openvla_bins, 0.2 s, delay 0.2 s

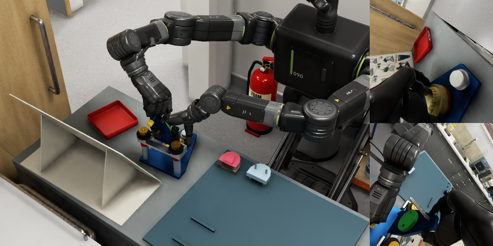R -80 -21 1562, -7 81 58, 85 36 -40, 20, tips 14 23 124, 14 70 125, 6 45 63, -10 43 56, -22 42 51. L -33 65 1744, -19 90 40, 85 35 -40, 43, tips 15 -6 124, 15 -84 126, 6 -45 63, -10 -43 56, -22 -42 51. Base. Camera 1293, -2 -72 -69

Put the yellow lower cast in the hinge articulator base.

128 128 128 128 128 128 12 128 128 128 128 128 128 128 128 128 128 128 128 128 128 128 129 123 125 128 128 128 135 128 131 128 128 123 128 128 129 131 128 129 130 128 129 129 128 128 128
